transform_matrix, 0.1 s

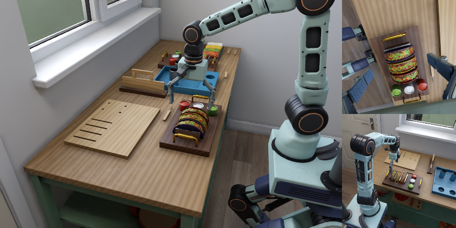R 419 -49 168, 0 0 -100, 100 -2 0, 137. Base. Camera 256 840 707, 22 -81 -54, -96 -27 2
matrix: 0.017 1.000 0.000 0.419 1.000 -0.017 -0.003 -0.049 -0.003 0.000 -1.000 0.168; gripper: 0.137
base: 0.000 0.000 0.000

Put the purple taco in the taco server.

done
